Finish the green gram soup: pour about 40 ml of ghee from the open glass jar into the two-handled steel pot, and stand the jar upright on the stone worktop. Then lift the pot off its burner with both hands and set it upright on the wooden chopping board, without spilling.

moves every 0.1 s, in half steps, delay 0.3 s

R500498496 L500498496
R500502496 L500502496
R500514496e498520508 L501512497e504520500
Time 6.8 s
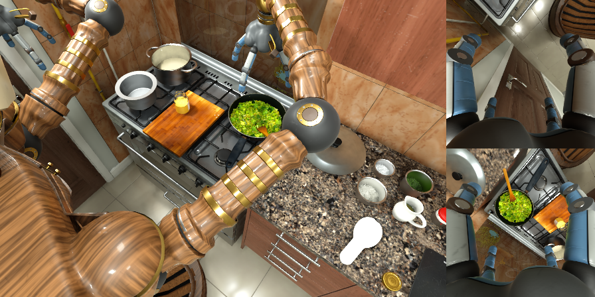C557 R533659430500600500421500561195t500390679i609500679m500609679r391500679e544609327 L313666461500600500579500439195t500610679i610500679m500390679r390500679e412616438

R502528496e498536508 L501526497e506534499
R502540496e498544508 L501538497e506544499
R501548497e500548507 L501546497e506548499
R500544496e500548507 L500544496e504548500
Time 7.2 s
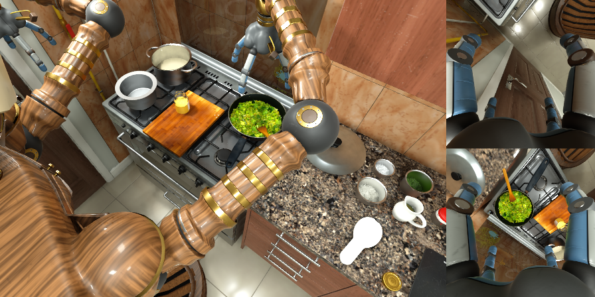C557 R533662430500600500421500561195t500390679i609500679m500609679r391500679e544610327 L313668461500600500579500439195t500610679i610500679m500390679r390500679e412618438

R500536496e497544507 L500536496e504544500
R500534496e495542508 L500534496e504542500
R500536496e496544509 L500536496e506544499
R500536496e498546508 L501536495e506544499
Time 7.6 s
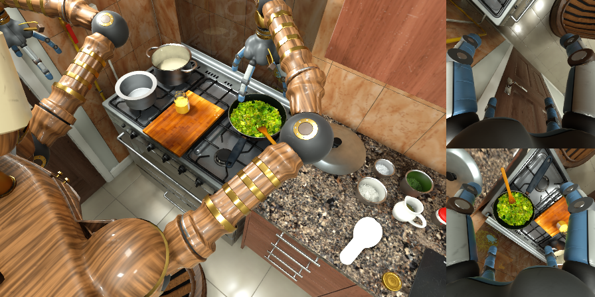C557 R533672430500600500421500561195t500390679i609500679m500609679r391500679e545619327 L313678461500600500579500439195t500610679i610500679m500390679r390500679e412627438

R501536497e498544508 L502536496e506542499
R501534497e497540507 L501534497e504540500
R500534496e497540507 L500532496e504540500
R500534496e497542507 L500534496e503540498
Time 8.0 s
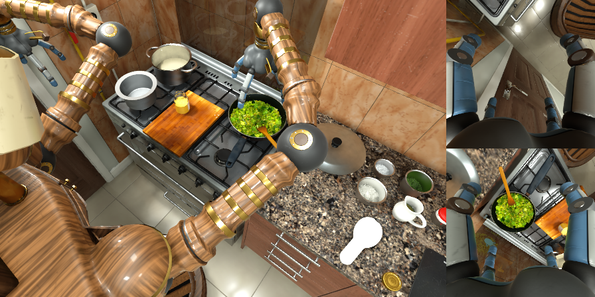C557 R533680430500600500421500561195t500390679i609500679m500609679r391500679e545628327 L313687460500600500579500439195t500610679i610500679m500390679r390500679e412636438

R500534496e495542508 L501534497e503542498
R500528496e493540509 L501526497e503540498
R501514497e493526509 L501512497e503526498
hold
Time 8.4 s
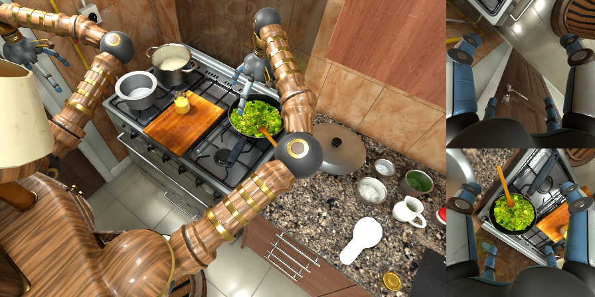C557 R533689430500600500421500561195t500390679i609500679m500609679r391500679e545636327 L313695460500600500579500439195t500610679i610500679m500390679r390500679e412644438

L498498497
hold
hold
hold
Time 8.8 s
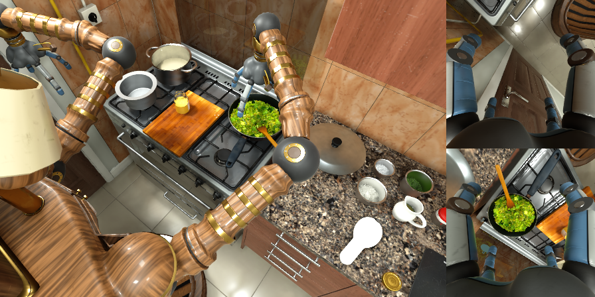C557 R533691430500600500421500561195t500390679i609500679m500609679r391500679e544641328 L314698461500600500579500439195t500610679i610500679m500390679r390500679e412649438

R506502480503504498500 L517500497502502499500t500494500i494500500m500506500r506500500
R514504461505506497500 L536502497503506501500t500489500i489500500m500511500r511500500
R523504437509510495500 L558504495504508500500t500489500i488500500m500512500r512500500
R530506419510514494500e541492410 L576508498504512500500t500491500i489500500m500511500r511500500
R535508407512518493500e542494395 L592510501504514500500t500494500i489500500m500511500r511500500
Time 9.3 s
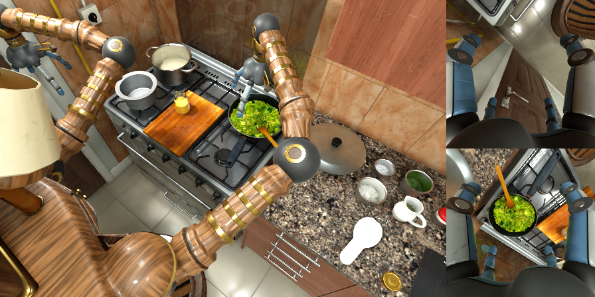C557 R533692429501600500422500562195t500390679i609500679m500609679r391500679e545641326 L315698461501600500579500438195t500608679i608500679m500392679r392500679e413649438

R536510401514520492500e547524392 L599512501505514497500t500495500i489500500m500511500r511500500
R538510400514518492500e543534390 L600512503505516497500t500495500i496500500m500504500r504500500
R538510400514518492500e530516386 L598512504506516499500t500493500i496500500m500504500r504500500e575490422
R535508399512520493500e517506385 L598512504506516499500i500500499m500500499r500500499e569472414
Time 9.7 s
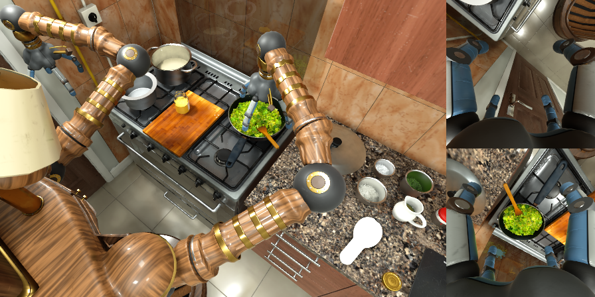C557 R540693413507599508429499570195t500390679i609500679m500609679r391500679e554639305 L331700462500600503573502432169t500595679i593500679m500407679r407500679e427652429

R534508398511520491500e509508387 L599510501505516497500t500496501i486500501m500514501r514500501e564490420
R535510399513518490500e504510386 L598512504505514497500t500502500i498500500m500502500r502500500e559514427
R535512404514518492500e496512385 L599514506505514497500t500499499i498500500m500502500r502500500e554522430
R535510404512520493500 L599514506505516497500t500498499i504500499m500496499r496500499e549522431
